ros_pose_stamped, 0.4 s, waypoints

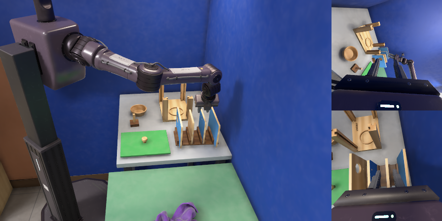R 474 -579 1036, 35 31 -88, 67 -74 1, 34. L 377 -32 1182, 47 -83 -29, -4 -35 94, 40. Base. Camera -538 -1111 1766, 66 51 -55, 62 -79 2
right_pose: {position: {x: 0.4739, y: -0.5792, z: 1.0365}, orientation: {x: -0.904, y: -0.351, z: -0.229, w: 0.085}}
right_gripper: {position: 0.0340}
left_pose: {position: {x: 0.3772, y: -0.0317, z: 1.1819}, orientation: {x: 0.795, y: 0.122, z: 0.210, w: 0.556}}
left_gripper: {position: 0.0401}
base: {forward: 0.0000, left: 0.0000, turn_left: 0.000}

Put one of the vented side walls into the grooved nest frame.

right_pose: {position: {x: 0.4755, y: -0.5796, z: 0.9844}, orientation: {x: -0.905, y: -0.350, z: -0.228, w: 0.086}}
left_pose: {position: {x: 0.3773, y: -0.0317, z: 1.1819}, orientation: {x: 0.795, y: 0.122, z: 0.210, w: 0.556}}
base: {forward: 0.0001, left: 0.0001, turn_left: 0.000}
